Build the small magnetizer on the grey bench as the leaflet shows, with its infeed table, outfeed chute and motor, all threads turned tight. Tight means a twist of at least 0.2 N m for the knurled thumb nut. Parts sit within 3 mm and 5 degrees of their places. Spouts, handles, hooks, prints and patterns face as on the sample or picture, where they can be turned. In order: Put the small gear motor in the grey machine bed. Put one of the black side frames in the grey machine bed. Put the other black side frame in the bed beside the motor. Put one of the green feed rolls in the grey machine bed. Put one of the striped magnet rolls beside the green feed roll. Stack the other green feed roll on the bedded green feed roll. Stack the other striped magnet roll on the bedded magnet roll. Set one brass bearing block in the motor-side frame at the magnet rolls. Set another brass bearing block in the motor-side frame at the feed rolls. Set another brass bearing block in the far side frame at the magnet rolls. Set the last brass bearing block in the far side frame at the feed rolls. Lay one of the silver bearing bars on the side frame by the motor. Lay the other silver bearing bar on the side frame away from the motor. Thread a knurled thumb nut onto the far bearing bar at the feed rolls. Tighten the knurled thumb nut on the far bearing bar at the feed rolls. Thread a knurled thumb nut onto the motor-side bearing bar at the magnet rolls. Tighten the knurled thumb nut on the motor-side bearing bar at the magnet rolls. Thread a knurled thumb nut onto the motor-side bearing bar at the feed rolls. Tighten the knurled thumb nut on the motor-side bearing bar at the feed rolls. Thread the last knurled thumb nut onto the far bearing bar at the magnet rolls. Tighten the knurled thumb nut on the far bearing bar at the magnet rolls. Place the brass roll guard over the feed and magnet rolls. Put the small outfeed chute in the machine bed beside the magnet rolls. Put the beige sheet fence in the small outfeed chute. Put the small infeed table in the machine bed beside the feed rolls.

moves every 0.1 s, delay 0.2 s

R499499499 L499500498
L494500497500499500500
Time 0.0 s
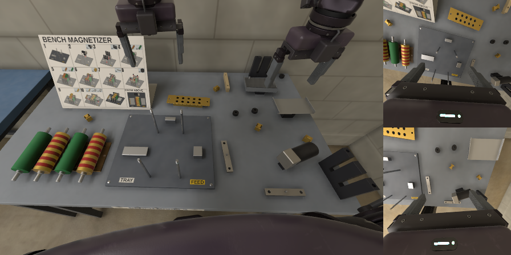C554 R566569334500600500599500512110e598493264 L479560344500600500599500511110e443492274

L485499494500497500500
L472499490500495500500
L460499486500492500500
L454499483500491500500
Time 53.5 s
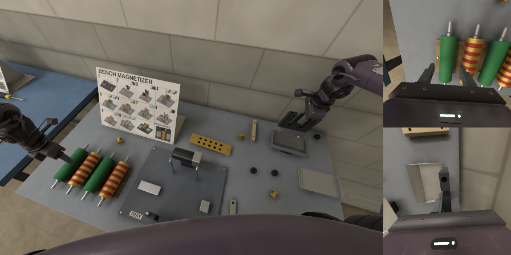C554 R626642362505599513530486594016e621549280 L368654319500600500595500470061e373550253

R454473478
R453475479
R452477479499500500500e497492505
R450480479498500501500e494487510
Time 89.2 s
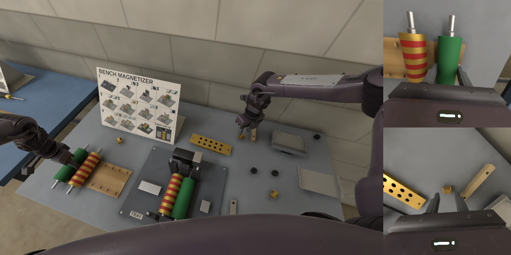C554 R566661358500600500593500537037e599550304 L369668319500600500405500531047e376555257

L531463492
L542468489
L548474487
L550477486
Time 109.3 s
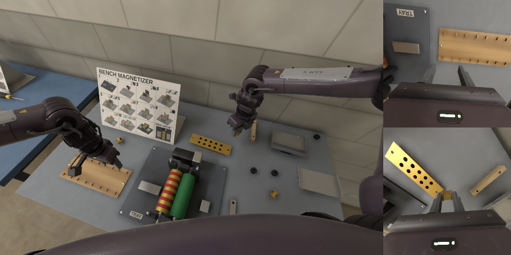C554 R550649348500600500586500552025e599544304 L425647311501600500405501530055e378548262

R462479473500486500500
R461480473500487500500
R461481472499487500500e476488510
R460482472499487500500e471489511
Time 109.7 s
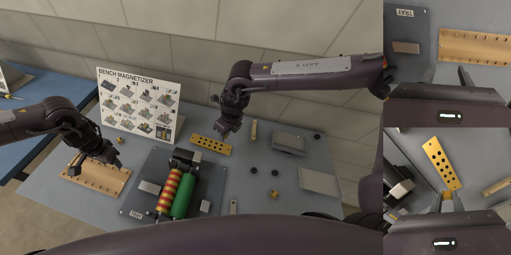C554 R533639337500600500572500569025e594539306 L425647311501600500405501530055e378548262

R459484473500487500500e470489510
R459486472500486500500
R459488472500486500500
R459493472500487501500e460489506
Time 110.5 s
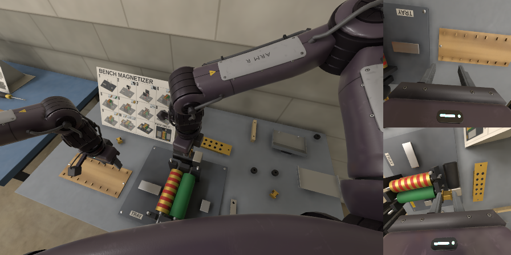C554 R497629314500600500539500592025e565530313 L425647311501600500405501530055e378548262

R496511497
hold
hold
hold
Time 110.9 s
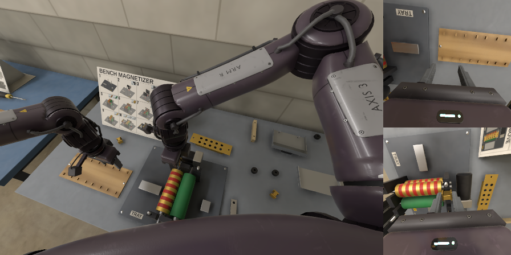C554 R489635309500600500530500595025e556533315 L425647311501600500405501530055e378548262

R501503499
R501507500500500499500
R501507500
R501506500
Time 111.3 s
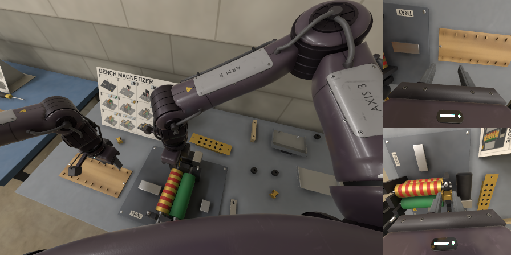C554 R489636309500600500531500595025e555533315 L425647311501600500405501530055e378548262

hold
hold
hold
hold
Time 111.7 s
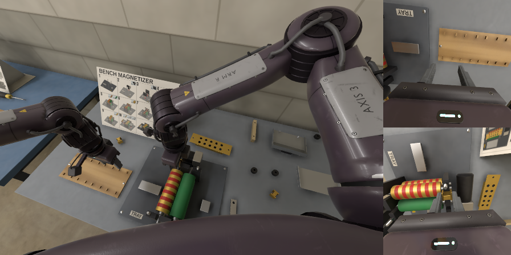C554 R489639310501600500531500595025e554535315 L425647311501600500405501530055e378548262

R501506499
R501513499
R501514499
R501510499
R501505499
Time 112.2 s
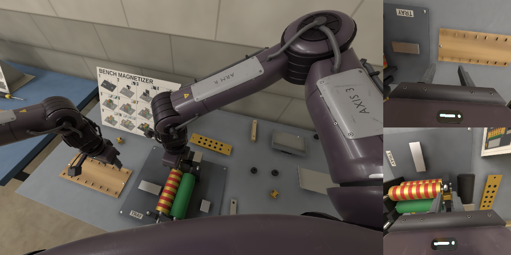C554 R489642309501600500531500595025e553537316 L425647311501600500405501530055e378548262

hold
hold
hold
R501500499500500500510
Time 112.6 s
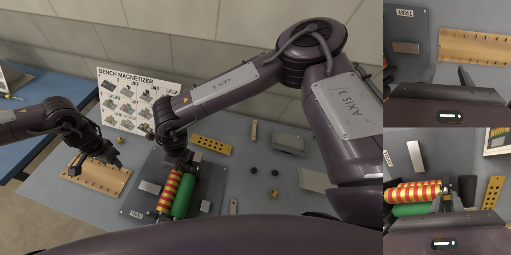C554 R489645309501600500531500595025e553539316 L425647311501600500405501530055e378548262

R501500499500500500508
hold
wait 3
R501498499 L500499500
R501489499 L493499505
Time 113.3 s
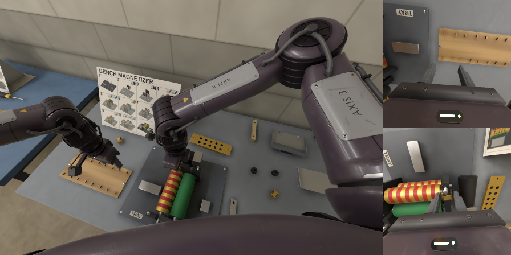C554 R489645309501600500531500595033e553539316 L425647311501600500405501530055e378548262

R503479500 L485498511
R513474504500503500500e517482497 L482498514
R524473510500507501500e528482495 L484498513501500501500
R537483517500510500500e538488495 L491499508
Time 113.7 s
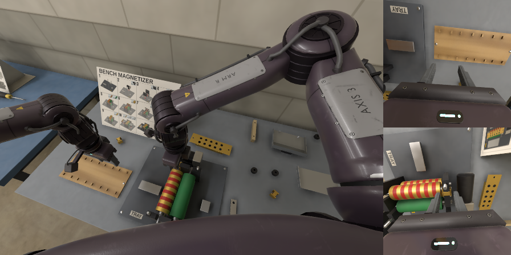C554 R490639310501600500531500595033e554536316 L420647315501600500405501530055e378548262

R547496521500511500500
R549507523500512500500
R547515524500512500500
R542521523501511500500
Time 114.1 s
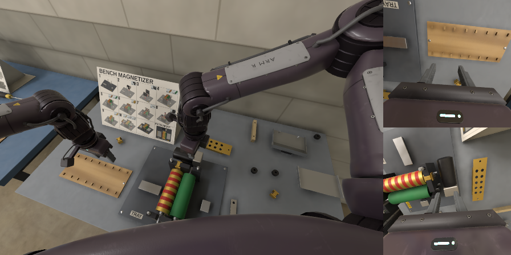C554 R507634318500600500545500589033e571531313 L417647318500600501405500530055e378548262

R538524521501511500500e525512494
R530522517500509500500e516510496
R521516512500506500500e509508498
R511508506
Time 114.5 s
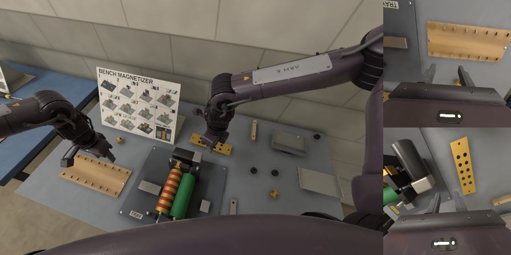C554 R524643328500600500560500580033e585536310 L416647318500600501405500530055e378548261

R503502500500501500500
hold
R500499499
B500500499
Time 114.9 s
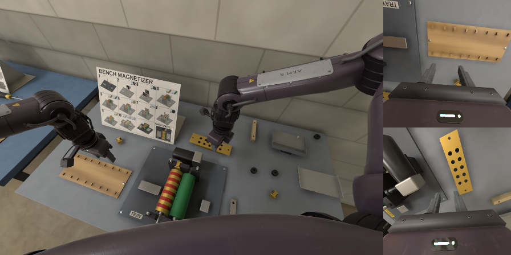C554 R528647330500600500563500578033e588538309 L416647318500600501405500530055e378548261

B496503492
B488510478
B480517462
B474523449
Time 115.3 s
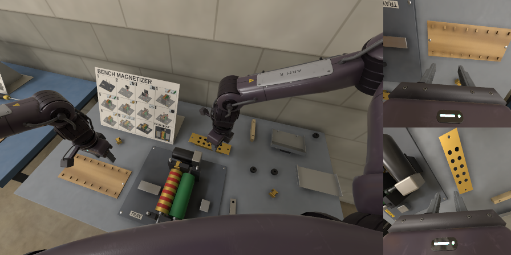C554 R528647330500600499563501578033e587538309 L416647317500600500405500530055e377547260

B470527440
B467530433
B466531432
L500500501 B467530434
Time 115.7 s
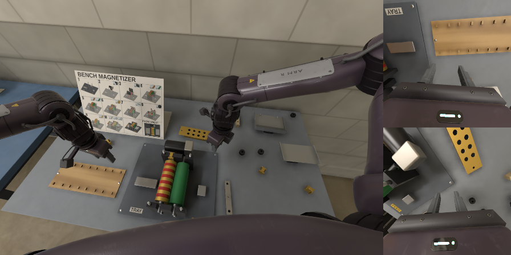C554 R528646330500600500563500578033e587538313 L416647317500600501405500530055e377548260

B470528439
B475523448
B481517461
B488510476
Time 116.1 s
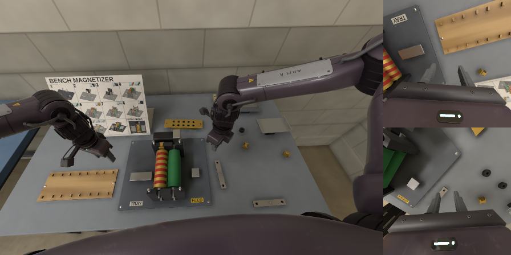C554 R528646331500600500563500578033e587539313 L416647318500600501405500530055e378548261

hold
hold
hold
hold
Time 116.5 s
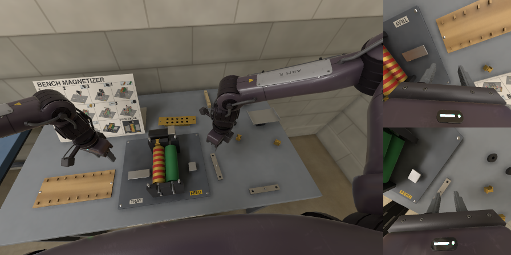C554 R528647331500600500563500578033e588539310 L417647319500600501405500530055e378548263

R500498496501500500500
hold
hold
hold
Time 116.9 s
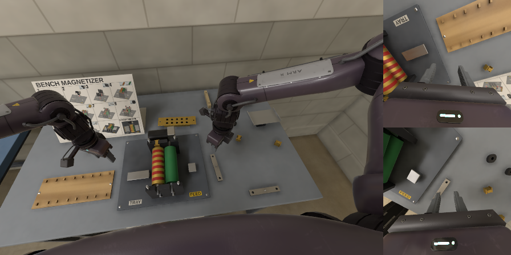C554 R528647330500600500563500578033e588538309 L416647317500600501405500530055e377548261

hold
hold
R507500504500499500504 L493499503500501500495
R515500509500497500500 L484500508500503500500
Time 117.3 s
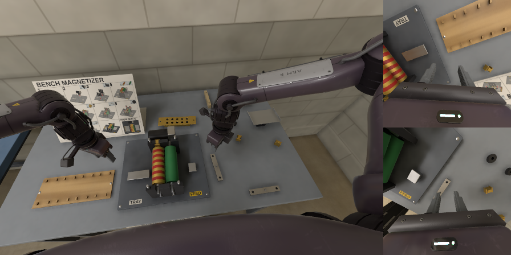C554 R528647330500600500563500578033e588538309 L416647318500600501405500530055e378548261

R524501517500495500500 L474501514500505500500
R531503523500494500500 L465502519500507500500
R536504526500493500500e518509492 L461503522500507500500
R537504527500493500500 L460504523500507501495
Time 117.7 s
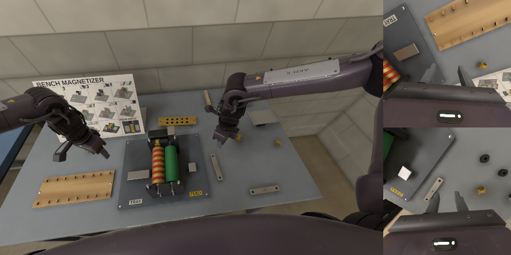C554 R536647336500600500559500581037e591538308 L407647323501600500406501535050e378548262

R537507527500493500500e512514495 L460505523500508501500
R536511526501492500500e506513498 L460508522500508501495
R533517523501492500500e502512500 L463515520501507500500
R527521520500493500500e498519503 L469521516501506500496
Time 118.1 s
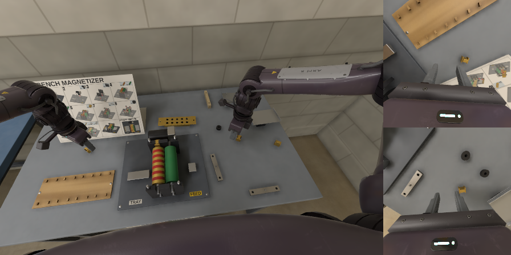C554 R552650348500600500549500587037e598543304 L389650333500600500411501546040e380548266

R519521512500495500500 L479521510500505501500
R510517505 L490517506
R504509501501499500500 L497509501
L500502498
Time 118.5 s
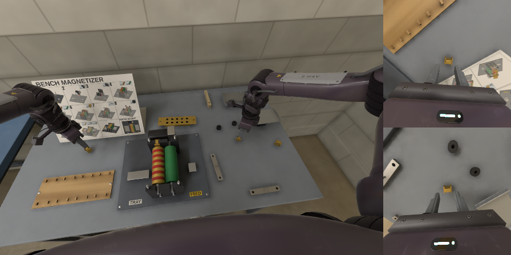C554 R562659356500600499541501591037e599549304 L378659340500600499415501553036e385552273

hold
hold
R500510499500501500500
R500520499
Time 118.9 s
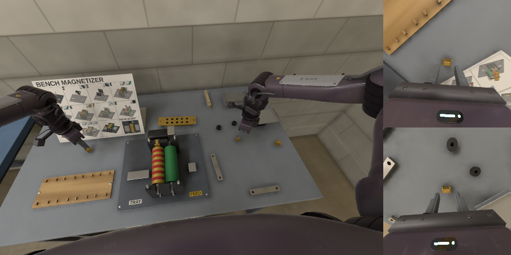C554 R562660356500600500541500591037e599550304 L377660340500600500415500553036e386554275

R500522499500501500500
R500517499
R500509498500501500500
hold
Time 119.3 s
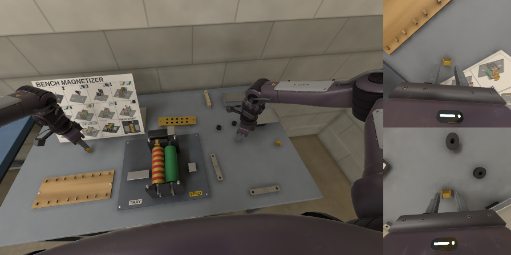C554 R562667356500600500542500591037e597554305 L377660340500600500415500553036e386554275

R501499499
R501499499501500500495
hold
hold
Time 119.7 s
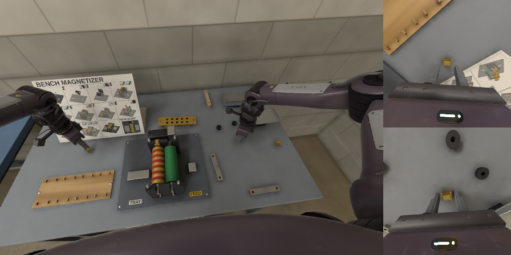C554 R562670356500600500543500591037e596555306 L377660340500600500415500553036e386554275

hold
R501499499500500500495
hold
R500500499500500500495
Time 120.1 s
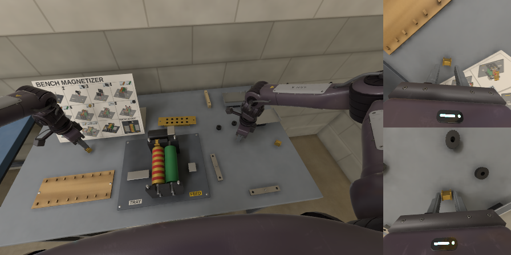C554 R562670356500600500542500591027e597555306 L377660340500600500415500553036e386554275

R500500499
hold
hold
R501490499500500500495
R499479498
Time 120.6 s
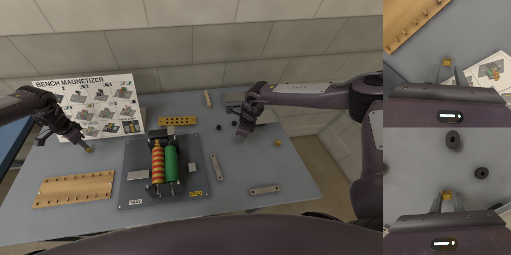C554 R562670356500600500543500591025e596555306 L377660340500600500415500553036e386554275

R490469496500498500500
R480464493500495500500e496481502
R469464492500493500500e489481506
R462467490499492500500e483484509
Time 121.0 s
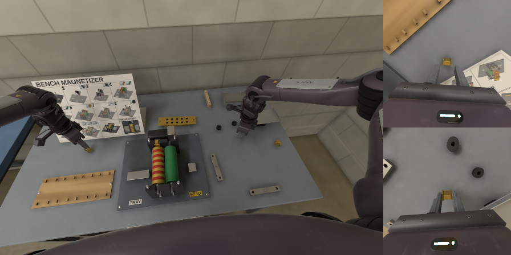C554 R560662355500600500541500591025e598552304 L377660340500600500415500553036e385554274

R459471489499491500500
R457473488500491500500
R457474488500491500500
R457474488500491500500
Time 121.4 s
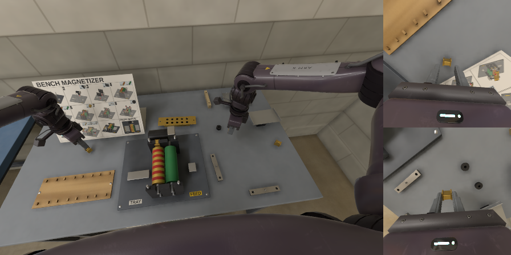C554 R545648352500600500530500595025e594544307 L377661340500600500415500553036e386554275

R456476488500491500500e471488510
R455478487500492500500e467488510
R456479487500492500500e465491509
R455480488500491500500e465492507
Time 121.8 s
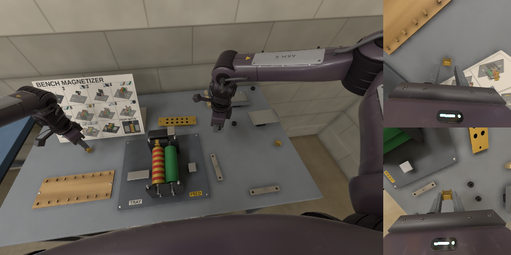C554 R525637347500600500517500599025e583539311 L377661340500600500415500553036e386554275

R454481488500491501500e459488505
R454483487500491501500e457484502
R453488487500491500500e456488500
R454495487500492500500
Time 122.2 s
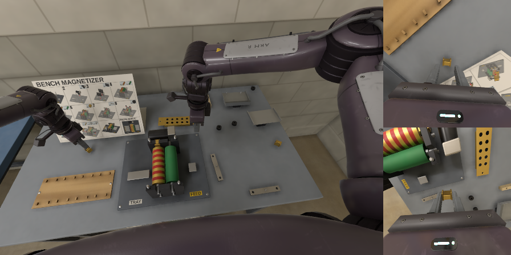C554 R504628342501600500503500600025e568534314 L377661340500600500415500553036e386554275

R459508488500493501500
R467520490500494501500
R481524494500496500500
R493521497
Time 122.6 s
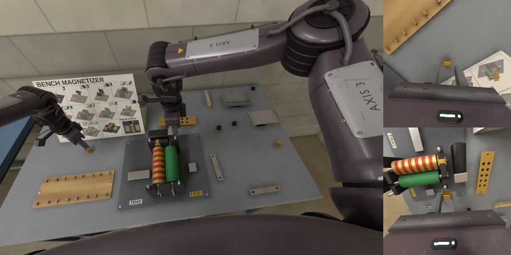C554 R484627337501600500491500600025e551532314 L377661340500600500415500553036e387554275

R500512499
hold
hold
R501499498
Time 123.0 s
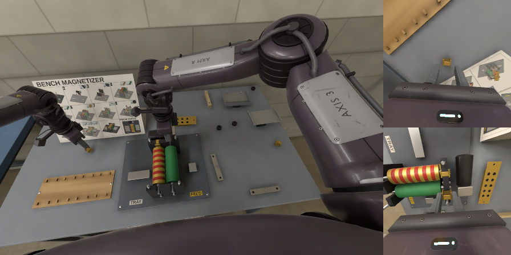C554 R479636335501600500487500599025e544538314 L378661340500600500415500553036e386554275

hold
hold
R502499499
R503499499
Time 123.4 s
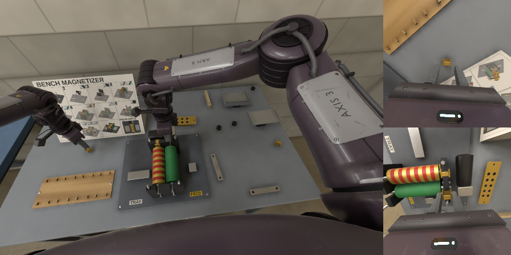C554 R478636336501600500488500599025e544538314 L377661340500600500415500553036e386554275

hold
hold
hold
R500503498
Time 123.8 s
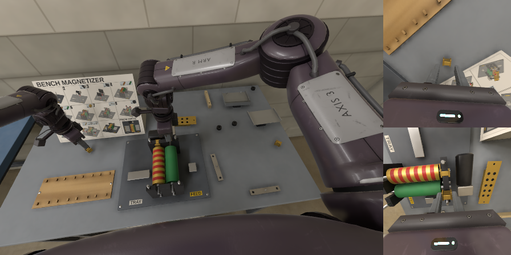C554 R479636336501600500488500599025e544538314 L377661340500600500415500553036e386554275

R500506498
R501507499
R502505500
R501503499
hold
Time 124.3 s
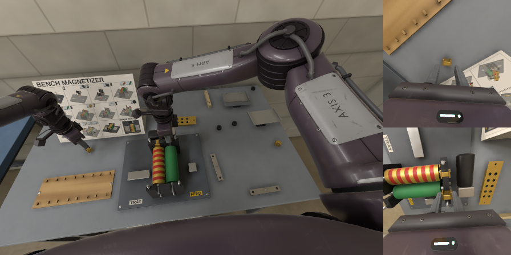C554 R479638336501600500488500599025e544539315 L377661340500600500415500553036e386554275

hold
R501506498
R501513498
R501514499
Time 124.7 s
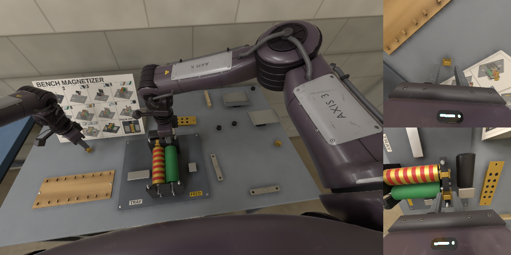C554 R479639336501600500488500599025e543540314 L377661340500600500415500553036e386554275

R501510500
R501505499
hold
hold
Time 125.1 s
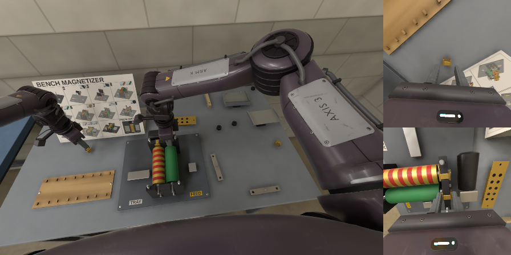C554 R479645335501600500488500599025e543543315 L377661340500600500415500553036e386554275

R501500498500500501510
R501500498500500501508
hold
hold
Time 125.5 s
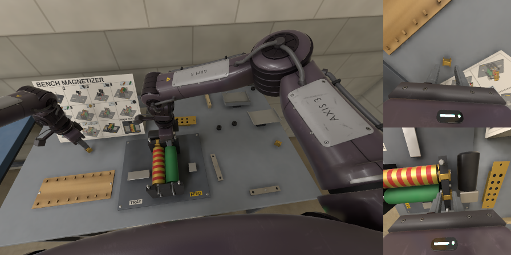C554 R479645336500600500488500599025e543543315 L377661340500600500415500553036e386554275

hold
hold
R501495499500500500504e494494498 L501504498
R502485499e497489498 L501514498
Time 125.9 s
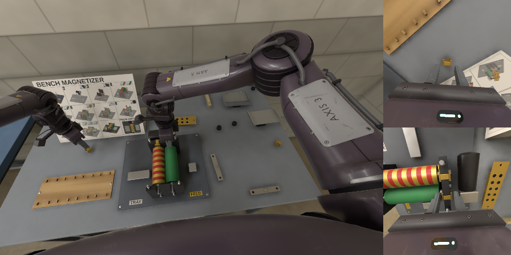C554 R478645335500600500487500599033e543543315 L377661340500600500415500553036e386554275

R507474500500499500500 L501520498
R518467501500497500500 L501519499
R532469502500494500500 L502513499501501500495
R544478502500492500500
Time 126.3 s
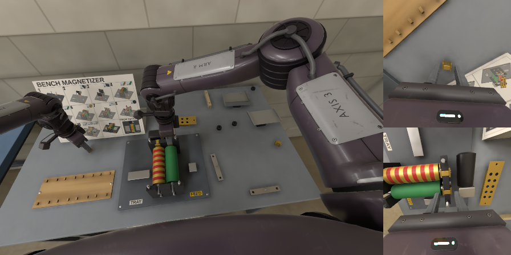C554 R481637336500600500486500599037e545539315 L377668340500600499415500553036e388557276

R551488502500491500500 L501499499
R553497503500490500500e541491495
R553503504500490500500 L501499498500500500495
R552506505500490500500
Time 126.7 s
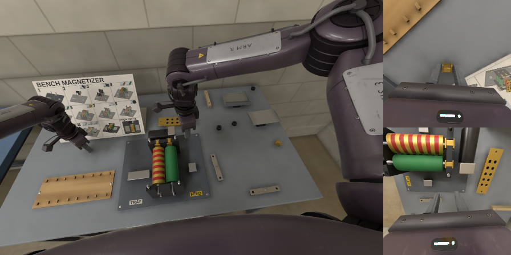C554 R499629337500600500474500597037e562531314 L377670340500600500416500554031e388559277

R552508505500491500500 L500499499500499500495
R553509505500491500500e533501489 L501499499
R553510505500490500500e533505488
R553509504500490500500e536511486
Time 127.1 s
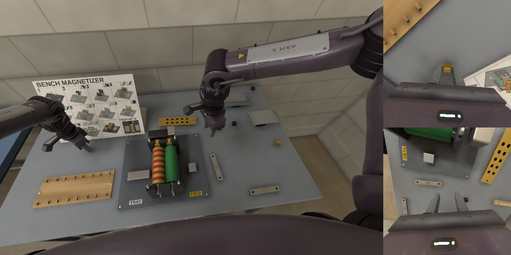C554 R522632339500600500460500592037e580530310 L377670340500600500415500553025e388559277

R553509504500491500500e533512485 L501499499500500501495
R552509504500491499500e532515484
R552509505500490500500e531516482
R552510505500490500500e529518481
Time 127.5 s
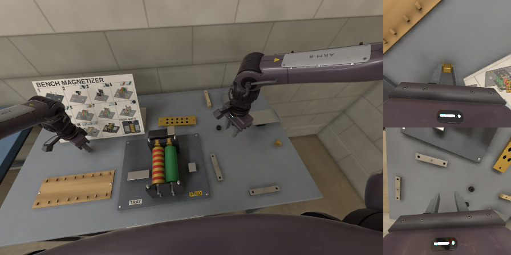C554 R545636342500600500447500585037e597533303 L377670340499600500415499553024e388559277

R553511504500491500500e522514483
R552512504500490500500e520514483
R551512505501490500500e517514484
R550514505501490499500e513512487
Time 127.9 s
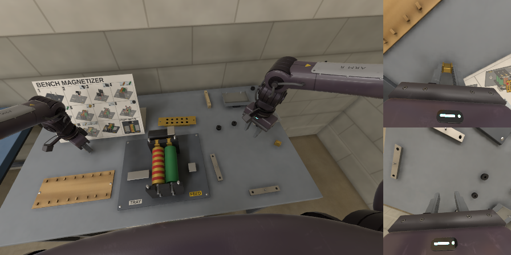C554 R568641344499600499435500576037e610540294 L377670340499600500415499553024e388559277

R550515505500490499500e511514489
R549516504500490500500
R548519504500490500500e506513494 L500499498
R545523504501491500500
